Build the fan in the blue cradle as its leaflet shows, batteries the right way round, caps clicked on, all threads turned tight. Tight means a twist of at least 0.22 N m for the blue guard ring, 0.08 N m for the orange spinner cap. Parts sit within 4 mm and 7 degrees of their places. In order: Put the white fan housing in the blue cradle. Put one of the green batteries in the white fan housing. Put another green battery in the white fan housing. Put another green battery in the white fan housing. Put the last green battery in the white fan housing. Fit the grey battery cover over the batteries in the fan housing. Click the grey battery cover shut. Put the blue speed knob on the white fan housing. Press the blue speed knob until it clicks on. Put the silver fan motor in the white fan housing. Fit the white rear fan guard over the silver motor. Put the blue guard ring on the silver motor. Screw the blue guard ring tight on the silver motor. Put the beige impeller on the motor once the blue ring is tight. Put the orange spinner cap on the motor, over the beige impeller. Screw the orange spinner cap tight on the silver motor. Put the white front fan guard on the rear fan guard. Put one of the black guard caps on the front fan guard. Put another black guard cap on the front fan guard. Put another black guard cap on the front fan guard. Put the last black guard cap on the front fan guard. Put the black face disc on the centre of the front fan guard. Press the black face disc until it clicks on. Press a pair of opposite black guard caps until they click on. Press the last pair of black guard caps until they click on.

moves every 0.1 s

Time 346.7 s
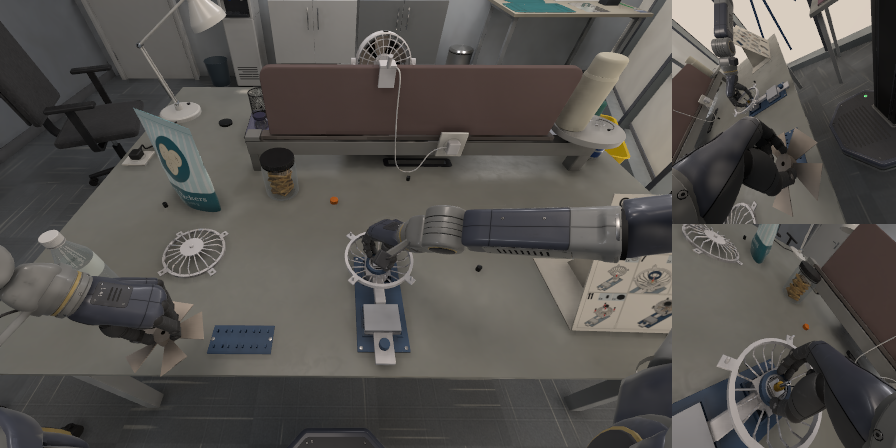C548 R522642348499600501450499587034t514521625i523570625m506571625r490540566l479539560e601556297 L427621293500600500402500483012t515472624i515434625m506456567r490458559l478459554e384605228 E500548

R500511499498534499500e494538507 Le499502501
R500512499498539499500e485535513 Le498497499
R500512499498540499500t502507499i501509501e476529518
R500512499498540499500e471525520
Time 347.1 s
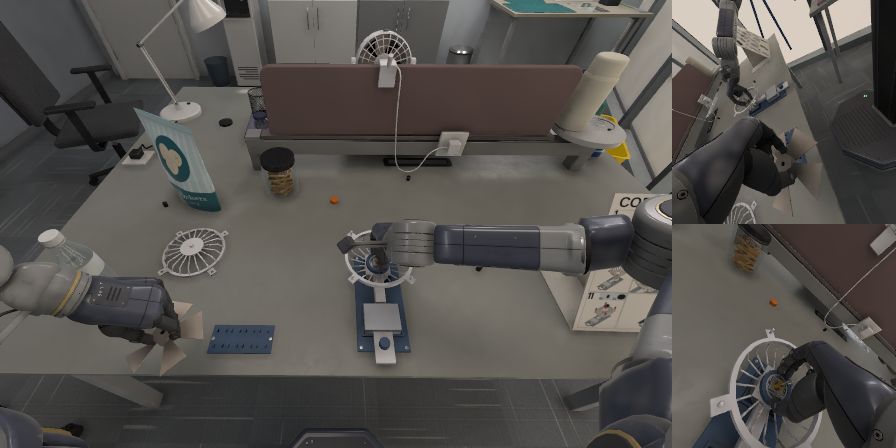C548 R522642348499600502497498600035t513522625i524570625m507573625r490540566l479539560e597568301 L427621293500600500402500483012t515472624i515434625m506456567r490458559l478459554e384604228 E500548

R500512500498540500500t504507499e467522520
R500512500498540500500m500502502e465519519
R502512499497541500500t506508499i500508501m499500502e465520516
R502512498497541501500t508508499i500496500e466522512
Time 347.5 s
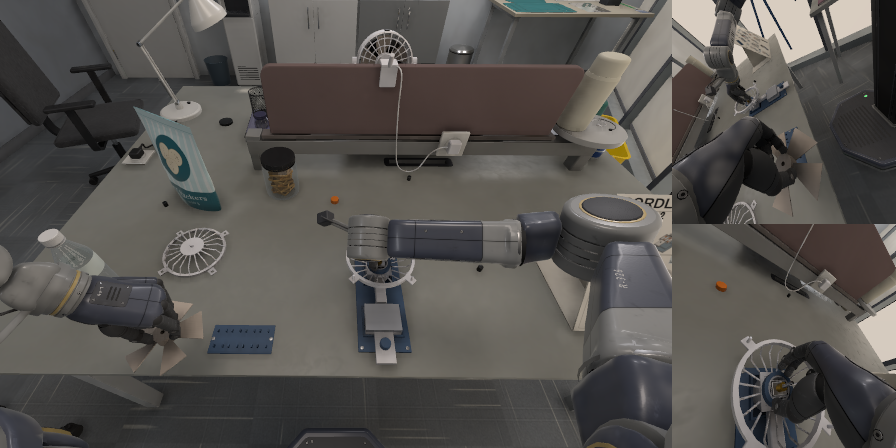C548 R522642348501600502559498581040t511521624i524579626m508574625r490540566l479539560e583575308 L427621293500600500402500483012t515472624i515434625m506456567r490458559l478459554e385604227 E500548

R503512497498540501500t509508499i499493500e467521509
R503512496498534501500i500493499m498499503e475518505
R502512496498526502500t510509498m498499503e483515502
R502512497498516502500m497498503
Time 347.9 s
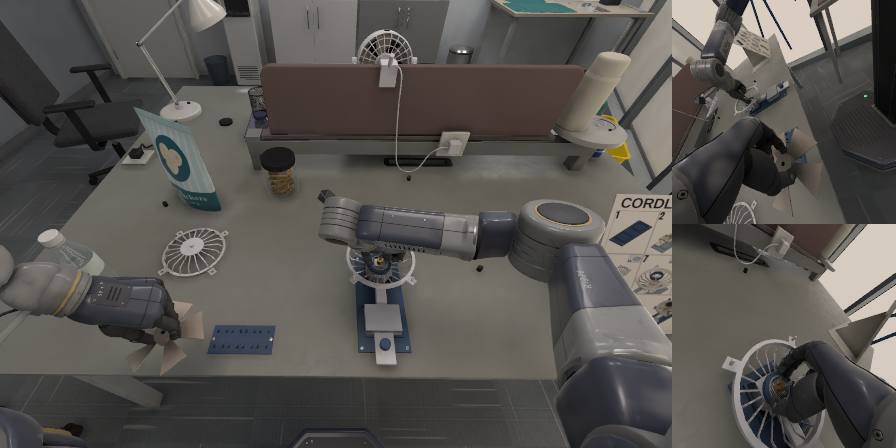C548 R523642348501600501587498549036t515522624i524571625m508574625r490540566l479539560e572581311 L427621293500600500402500483012t515472624i515434625m506456567r490458559l478459554e385604227 E500548

Rt507508499
Rm497497503
Rt507509499
Rm496496503
Rt506510498
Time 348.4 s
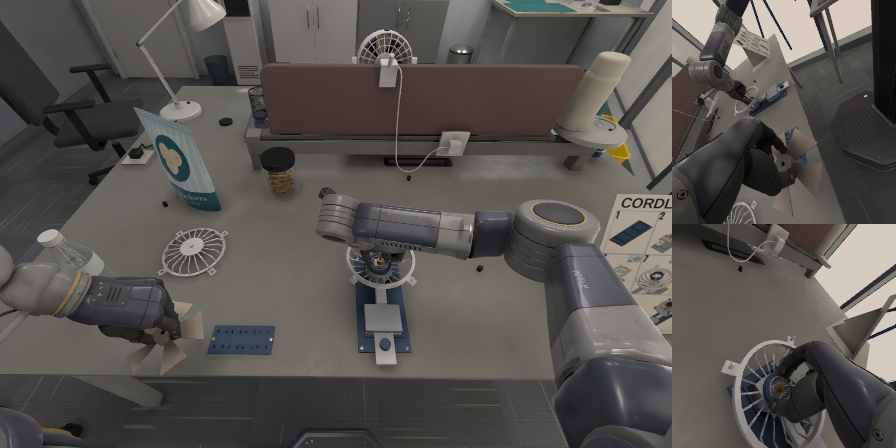C548 R523642348502600501588498547036t516521625i524571625m508573625r490540566l479539560e571581311 L427621293500600500402500483012t515472624i515434625m506456567r490458559l478459554e385604227 E500548

Rm496496502
R501510494m496496502
R502505494t505511498m496495502e502498500
R502493494t504510498e502485503
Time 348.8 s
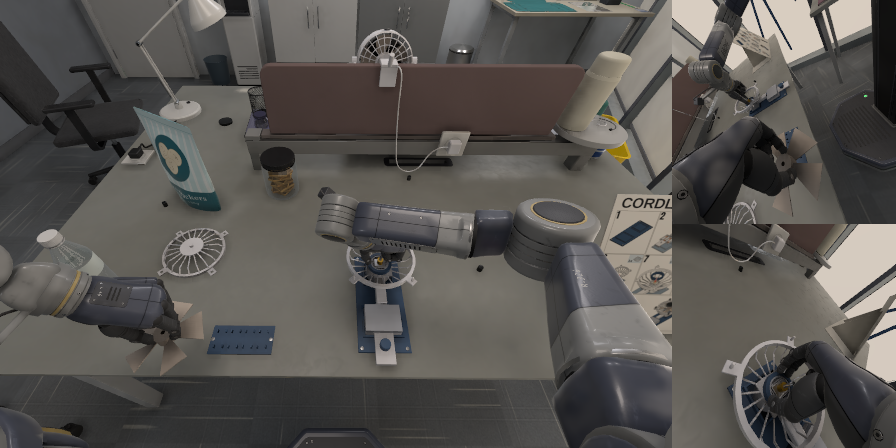C548 R523642347502600500588498547034t520523624i524571625m505572626r490540566l479539560e571580311 L427621293500600500402500483012t515472624i515434625m506456567r490458559l478459554e385604227 E500548

R502478496t500509498m498496501e502470505
R501470499501496502500t496498500m501500499e505459504
R500475499500487501500t494493501m503502498e507462501
R500484499500481500500t495492502m503503498e514475497
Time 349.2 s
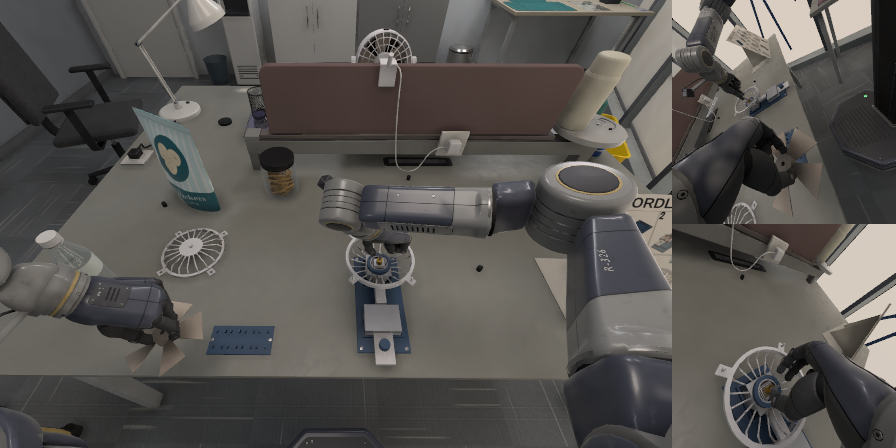C548 R522632346500600500584500554027t518528623i524571625m504569626r490540566l479539560e573565313 L427620293500600500402500483012t515472624i515434625m506456567r490458559l478459554e384604226 E500548

R501490499500477500500e518484494
R501494499500477500500e519489493
R501496499500480500500e517492493
R501496499500485500500e514494494
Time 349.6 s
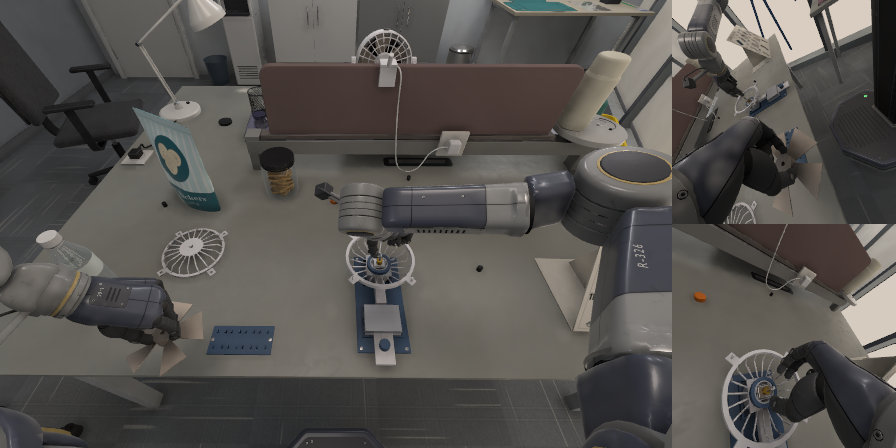C548 R522629346501600500564500576034t515522625i524571625m506571625r490540566l479539560e580560310 L427621293500600500402500483012t515472624i515434625m506456567r490458559l478459554e384604226 E500548

R501497500500490501500e510496495
R500498500500495501500
hold
hold
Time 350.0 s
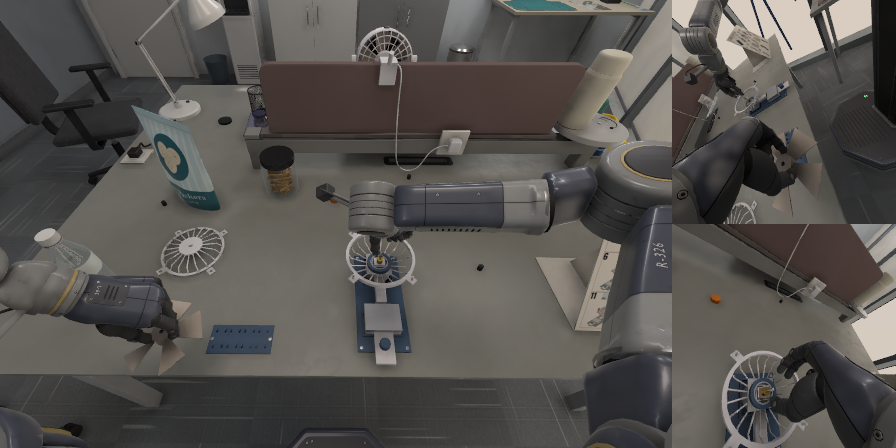C548 R522627347500600500554500584034t515522625i524571625m506571625r490540566l479539560e583557308 L427619293500600500402500483012t515472624i515434625m506456567r490458559l478459554e384603227 E500548

hold
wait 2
R504499498500499500500 L503499500500499500500
R519491492500491500500 L517498508500496500500
R536482486500483500500 L533497516501492500500
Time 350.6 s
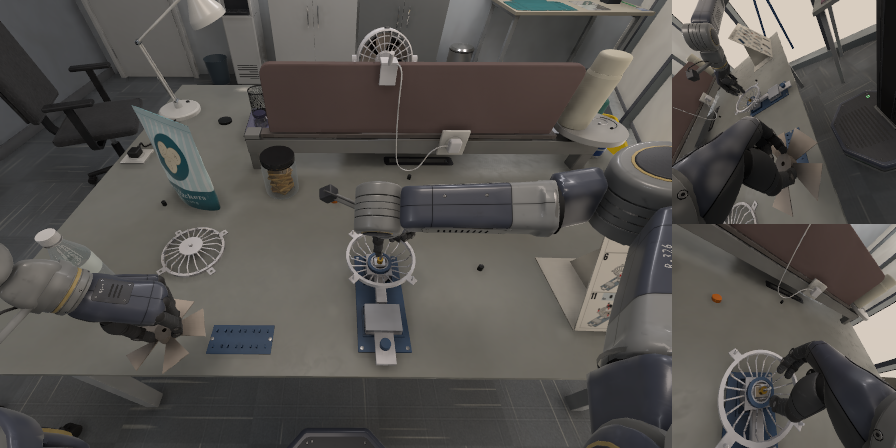C548 R526625345500600500549500587034t515522625i524571625m506571625r490540566l479539560e588556306 L430619294500600500402500480012t515472624i515435625m506456567r490458559l478459554e384604229 E500548

R546479483500480500500e558479455 L541496519501491501500
R547480481500479501500e556477444 L541495519501490501500t499494498i501505499
R547483481500478501500e554491433 L539496519501490500500t499493498i501506499m500500499r500500499l501500499
R547486481500477500500e549505424 L539497520501490500500t500492498i501507499m500500498r500500498
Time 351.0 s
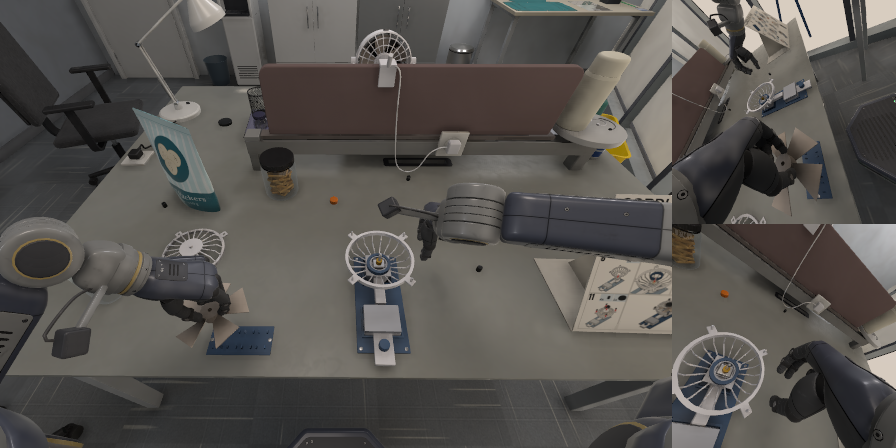C548 R545618338500600500519500598034t515522625i524571625m506571625r490540566l479539560e612550282 L446619303499600500406499466012t514472624i515434625m506456567r490458559l478459554e382604242 E500548

R548489481500477500500 L539496520501490500500t501491498i501509498m500500497l500499498
R549492481500477500500 L539496520501490500500t501490498i501510498r500499498
R547496482500478500500 L537498519501490500500i502510497m500499498r500499498
R545499483500479500500 L535499518501491500500l500500499
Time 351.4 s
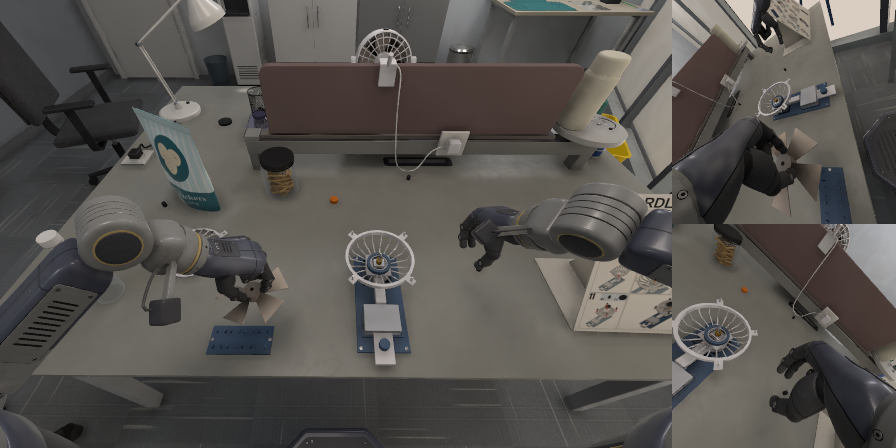C548 R566614330500600500485500599034t515522625i524571625m506571625r490540566l479539560e624550248 L463617312498600500412498453011t514471624i515435625m507456564r490457557l478458552e384601262 E500548

R540500485500481500500 L535501518501491500500t502490497
R535501487501483500500 L537503519501490500500e518494541
R526502489500486500500 L538505520501490500500e522495539
R518502492500491499500 L538506520501490500500e526498537
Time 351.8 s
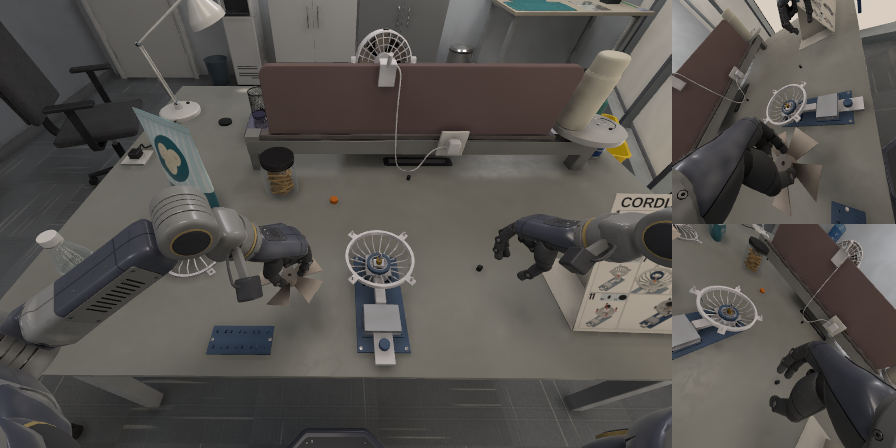C548 R581615325499600500461500592034t515522625i524571625m506571625r490540566l479539560e624556230 L479619321498600501420498441012t515471624i516435625m507455563r490457556l478458551e392599281 E500548

R509500495500495499500 L538506519502490500500e530498535
L538505519502490500500e532497533
R499499499 L537505520501490500500e535496531
R499500499 L537506520501490500500e536496528
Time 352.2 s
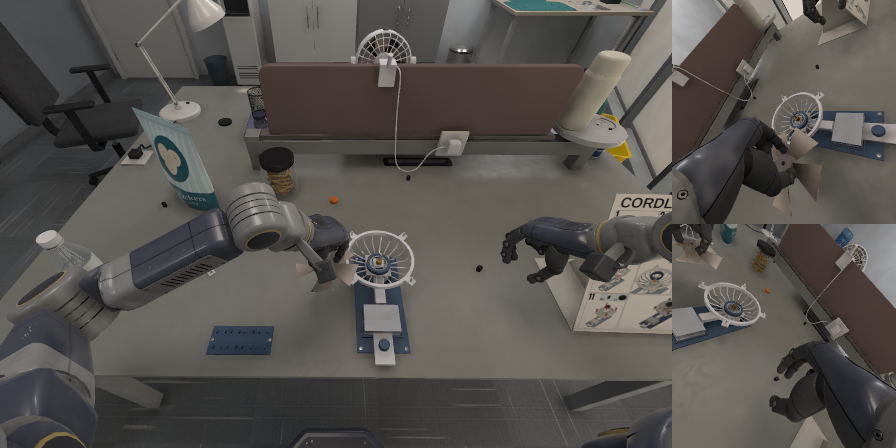C548 R583615324500600500457500590034t515522625i524571625m506571625r490540566l479539560e624558228 L496622330497600501429499429012t515471624i516435625m507455563r490457556l478458551e407597296 E500548

L538506520501490500500e538495525
L538505520501490500500
L537505520502490500500
L537506519502490500500
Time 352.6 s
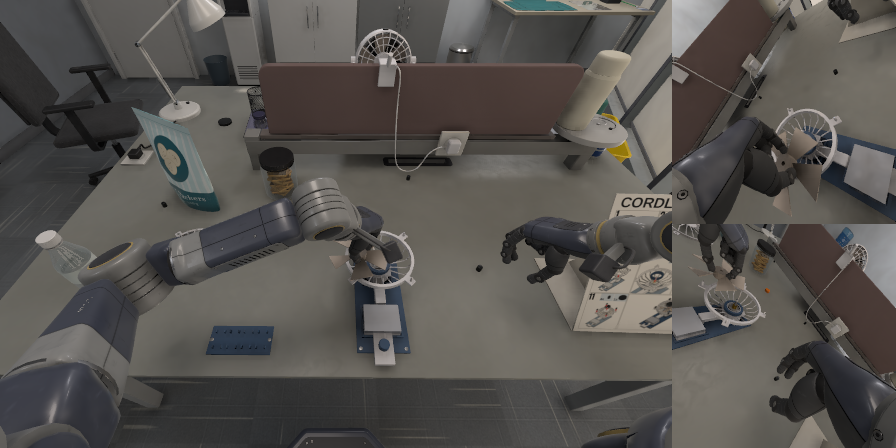C548 R583615324500600500457500590034t515522625i524571625m506571625r490540566l479539560e624558228 L513624339496600502440499420012t515471624i516435625m507455563r490457556l478458551e424595305 E500548

L531506516501491499500
L523507513501493499500
L512509508501496500500t502489498i500509498e514498503
L503510502
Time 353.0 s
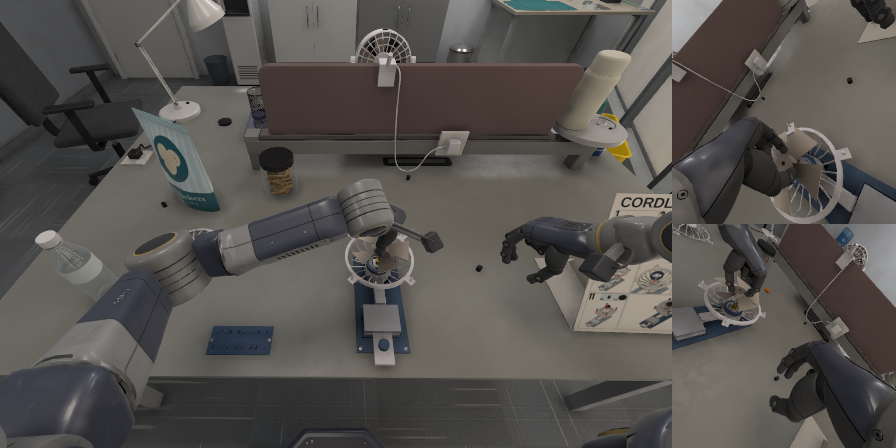C548 R583615324500600500457500590034t515522625i524571625m506571625r490540566l479539560e623558228 L524628345496600502449500414012t515471624i516435625m507455563r490457556l478458551e436594308 E500548

L499507500t502492498i500506498
Lt502497499i501504499
Lt501497499m500501502r500501501l501501501
Lm500501503r500501502l501501502
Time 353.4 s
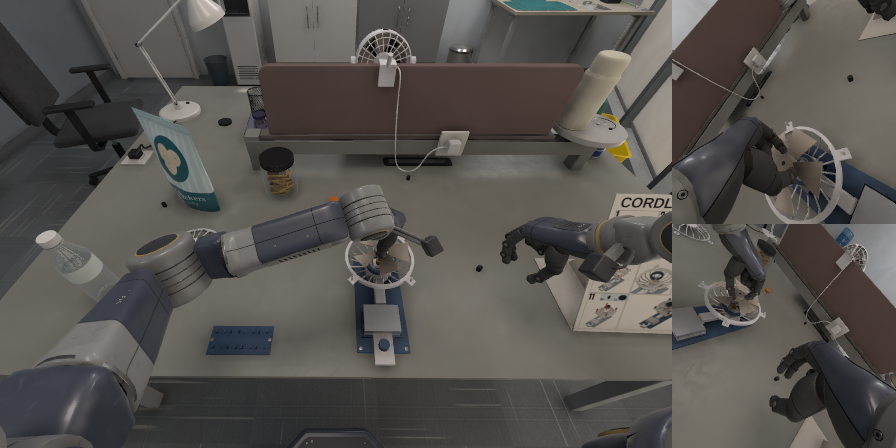C548 R583615324500600500457500590034t515522625i524571625m506571625r490540566l479539560e624558228 L524630345497600502449500414012t516472624i515434625m507455563r490457556l478458551e436595308 E500548

Li500504499r500501503
Lm500500502l501500502
hold
hold
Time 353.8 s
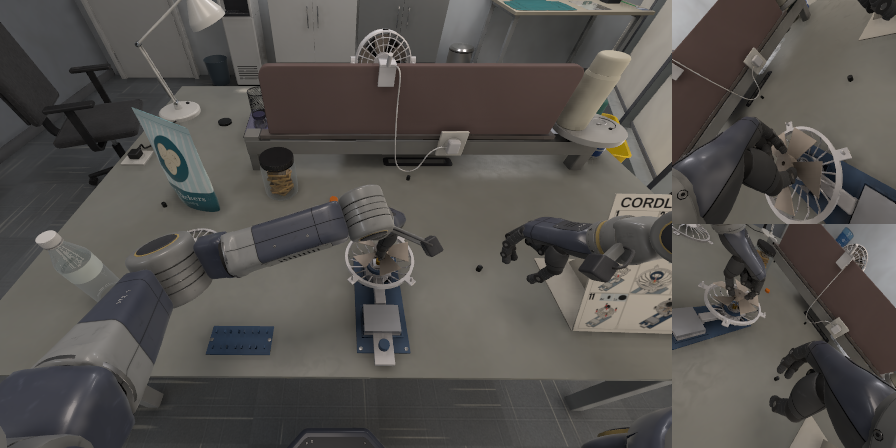C548 R583615324500600500457500590034t515522625i524571625m506571625r490540566l479539560e624558228 L524630345496600503449500414012t516472624i515434625m507456566r490458559l479459554e436595308 E500548

hold
hold
R498499499
R497499498
hold
R499499499
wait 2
